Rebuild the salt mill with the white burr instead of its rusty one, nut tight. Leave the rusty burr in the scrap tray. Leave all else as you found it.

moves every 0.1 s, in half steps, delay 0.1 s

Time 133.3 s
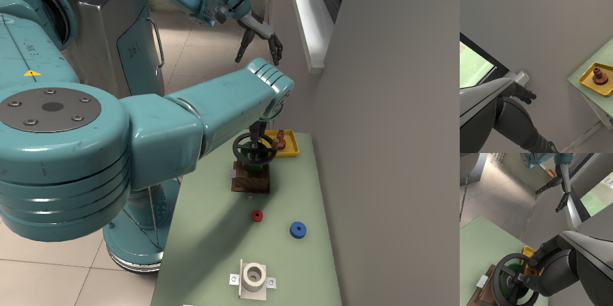C549 R518612355500600500528500596013t516533624i524562625m506561625e471545277 L522607433500600500400500506096t515512623i521394624m504394625e478595495

R500506500
hold
R500500500
hold
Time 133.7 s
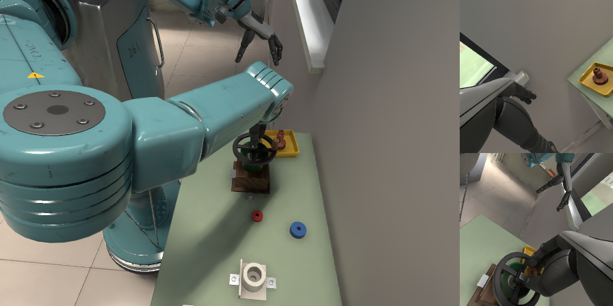C549 R518613355500600500528500596013t515533624i524561625m506561625e471545277 L522607433500600500400500506096t515512623i521394624m504394625e478595495

R500500500
R500506500
R500512500
R500516500
R500518500
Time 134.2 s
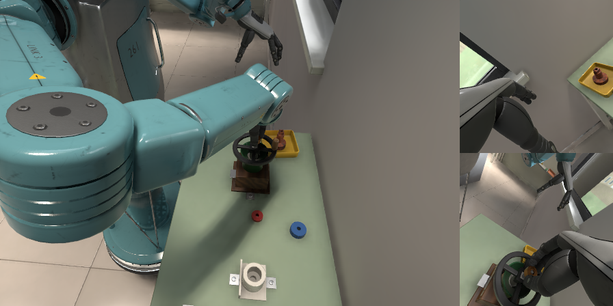C549 R518615355500600500528500596013t515533624i523561625m506561625e472546277 L522607433500600500400500506096t515512623i521394624m504394625e478595495

R500516500
R500514500
hold
hold
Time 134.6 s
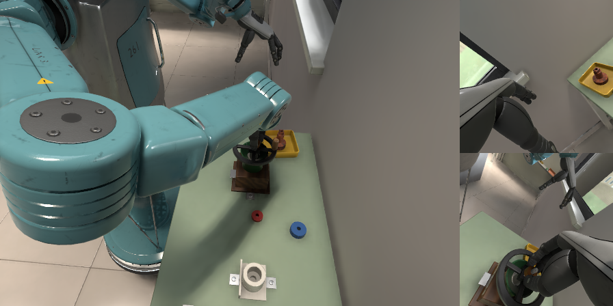C549 R518618355500600500528500596013t515533624i523561625m506561625e472548278 L522607433500600500400500506096t515512623i521394624m504394625e478595495

R500500500
hold
Rt501510497i499494498m500495498
Rt500503499i500498499m500498499
Rt500499500i500501500m500501500
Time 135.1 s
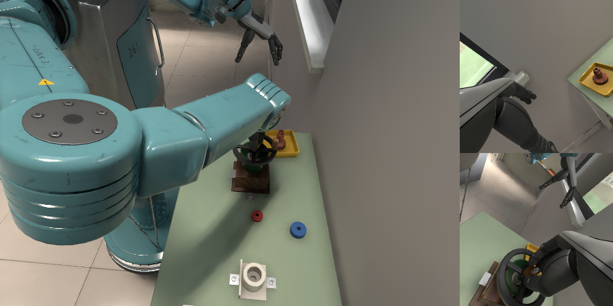C549 R518618355500600500528500596014t515533624i524561625m506561625e472548278 L522607433500600500400500506096t515512623i521394624m504394625e478595495

Rt500499500
Rt500499500i500502500m500502500
Rt500498500i500503500m500503500
Rt500497500i500504500m500504500
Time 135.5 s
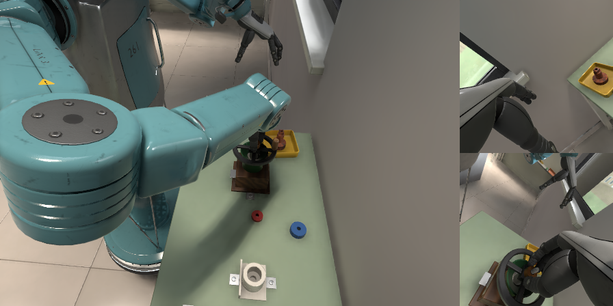C549 R518618355500600500528500596018t515531624i524563625m506563625e472548278 L522607433500600500400500506096t515512623i521394624m504394625e478595495

Rt500497500
Rt500497500m500502500
Ri500501500
R500498500t500496500i500503500m500503500
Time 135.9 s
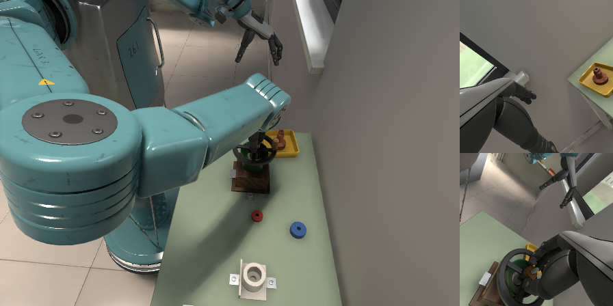C549 R518618355500600500528500596025t515527624i524567625m506567625e472548278 L522607433500600500400500506096t515512623i521394624m504394625e478595495

R500488500i500503500
R499476498500498500500
R501456493500490500500m500502500
R501446486500480500500t500496500i500503500m500504500
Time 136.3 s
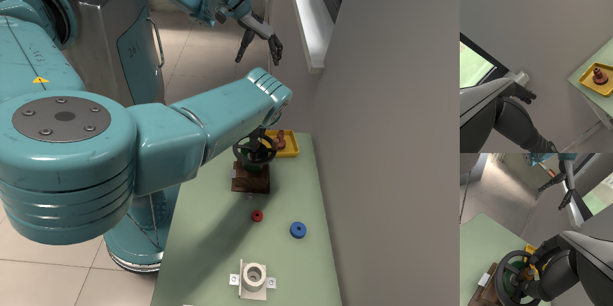C549 R518613355500600500525500597031t515524624i524570625m506570625e471546277 L522607433500600500400500506096t515512623i521394624m504394625e478595495

R503458473500460500500
R504478461500440500500e512502509
R503492457500430500500
R505498456500428500500
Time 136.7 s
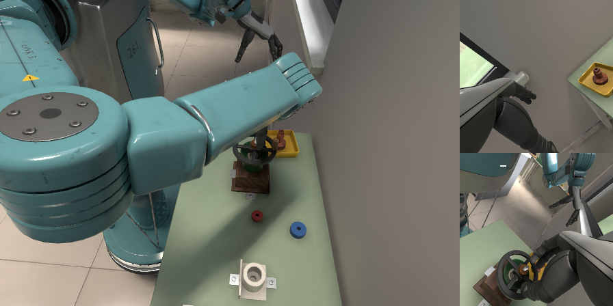C549 R519606347500600500487500599037t515521624i524572625m506573625e472546278 L522607433500600500400500506096t515512623i521394624m504394625e478595495

R505502456500428500500
R505504456500430500500
R504510454498430501500e535502533
R504518454497430499500e532500533
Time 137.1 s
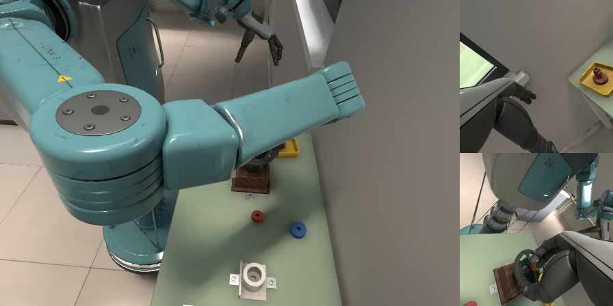C549 R519607338499600501439499580037t515521624i524573625m506573625e479548284 L522607433500600500400500506096t515512623i521394624m504394625e478595495

R505532456499430498500e533508534
R503550457497430499500
R504566461497438499500
R503576469499450498500
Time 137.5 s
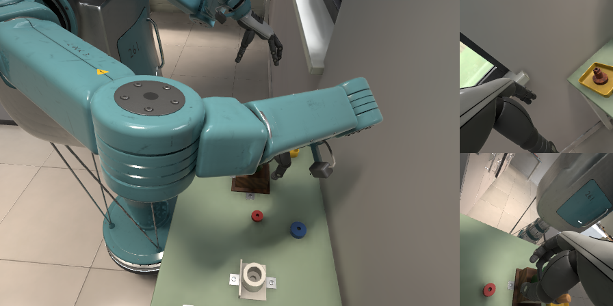C549 R520617329500600501409499542037t515521624i524573625m506573625e485552291 L522607433500600500400500506096t515512623i521394624m504394625e478595495

R501584477499464498500
R500586484497474499500e513534527
R501584490497484499500e511534528
R502576495499492498500e509536525
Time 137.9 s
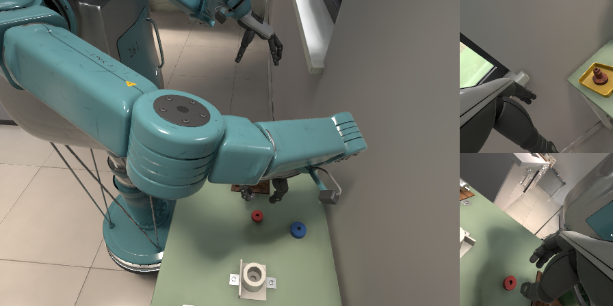C549 R521635325500600500402500522037t515521624i524573625m506573625e488560296 L522607433500600500400500506096t515512623i521394624m504394625e478595495

R501558497500496500500
R499536498
R500516500
hold
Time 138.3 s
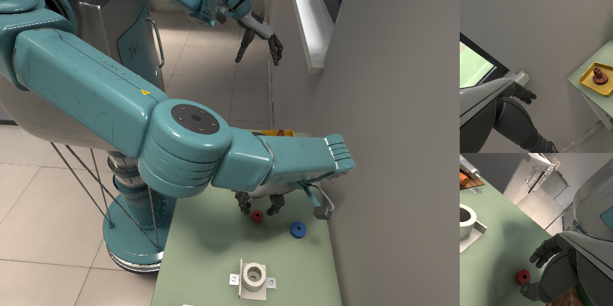C549 R520644325499600500402499520037t515521624i524573625m506573625e488565299 L522607433500600500400500506096t515512623i521394624m504394625e478595495

hold
R500500500
R500502500
R500508500
R500516500
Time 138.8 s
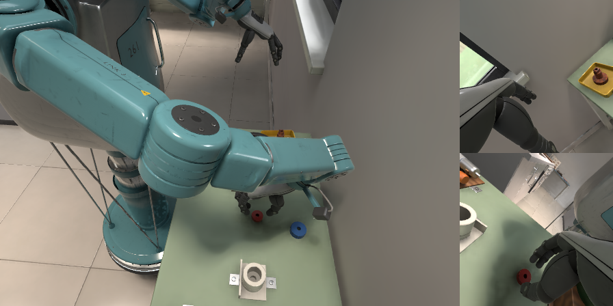C549 R520645325500600500402500520037t515521624i524573625m506573625e488565300 L522607433500600500400500506096t515512623i521394624m504394625e478595495

R500522500
R500526500t501502500i500498500m500498500
R500522500t501508500i500492500m500493500
R500516500t500511500i500488500m500489500
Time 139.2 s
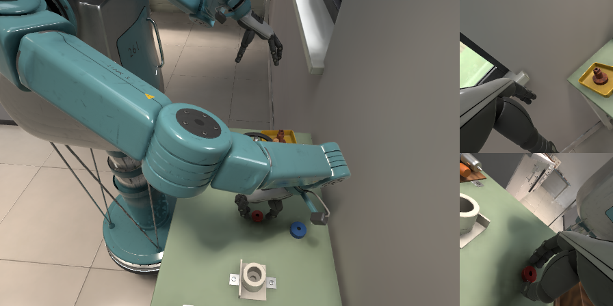C549 R520649325500600500402500520033t515523624i524570625m506571625e489568302 L522607433500600500400500506096t515512623i521394624m504394625e478595495

R500508500t500511500m500489500
Rt500504500i500495500m500496500
Rt500502499i499499499m500500499
Rt501509497i499496498m500497498
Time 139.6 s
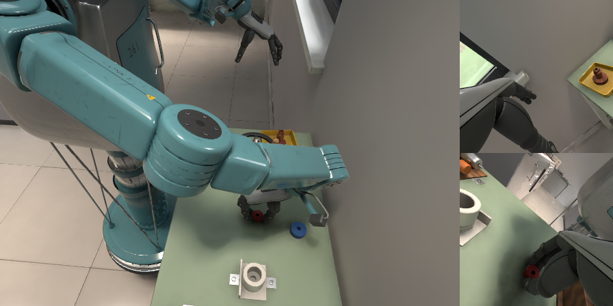C549 R521650325500600500402500520021t515528624i524563626m507565625e489569302 L522607433500600500400500506096t515512623i521394624m504394625e478595495

Rt501516495i498492497m499493497
Rt502518494i499491497m499492497
Ri499490497m499491497
R500490500t502517495
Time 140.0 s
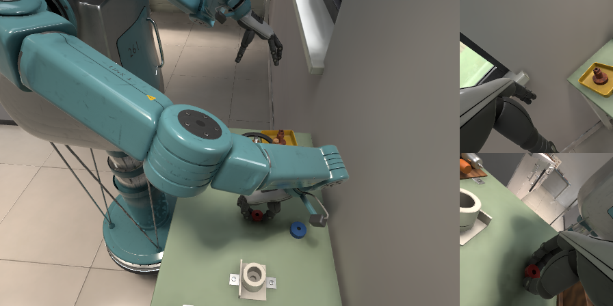C549 R520650325500600500402500520019t515530623i524563625m506564625e489569302 L522607433500600500400500506096t515512623i521394624m504394625e478595495

R500476500m500491497
R500450500
R501428502500498500500e497456474
R500410504500494500500e497446474
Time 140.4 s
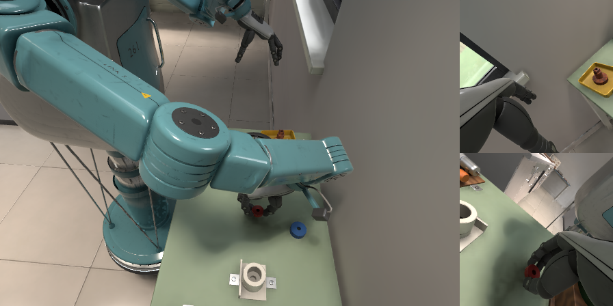C549 R521640325500600500402500520019t515529624i524562625m506564625e488563298 L522607433500600500400500506096t515512623i521394624m504394625e478595495

R499402507500492500500e497446479
R499398514500486500500e500446488
R498400522501478502500e504450500
R497406536501464502500e513454516
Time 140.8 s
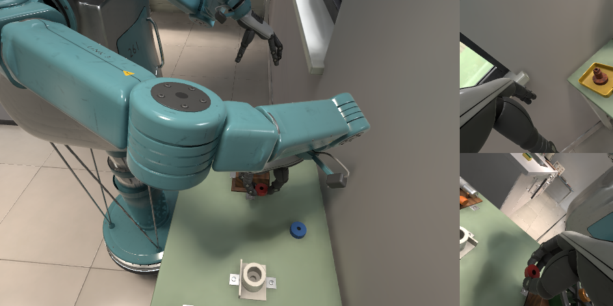C549 R520619328500600500400500509019t515529624i524562625m506564625e488552295 L522607433500600500400500506096t515512623i521394624m504394625e478595495

R498418549500450500500e523448533
R495444558500440500500e529452548
R495470565500434500500e531458560
R496488566500432500500e527462565
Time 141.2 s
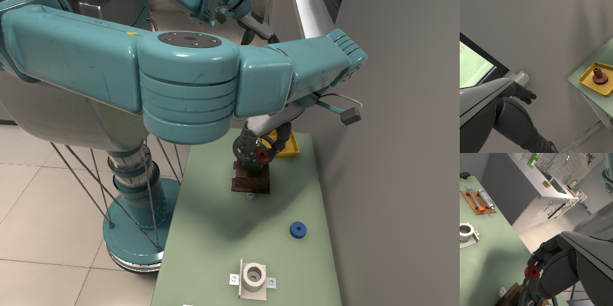C549 R519606340500600500405500467019t515529624i524562625m506564625e493542304 L522607433500600500400500506096t515512623i521394624m504394625e478595495

R495498565500432500500e525476566
R494504563500436500500
R494512556500444500500
R498516538500462500500
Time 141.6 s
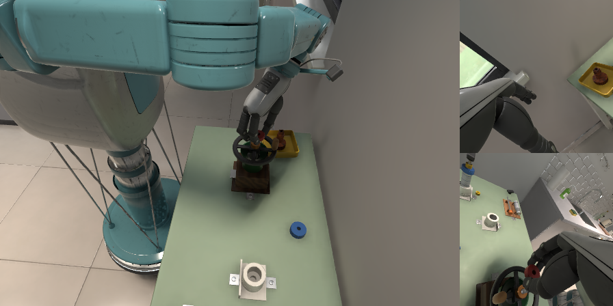C549 R518607353500600500430500428019t515529624i524562625m506564625e498539317 L522607433500600500400500506096t515512623i521394624m504394625e478595495

R498516522500478500500
R499510507
hold
R500502500
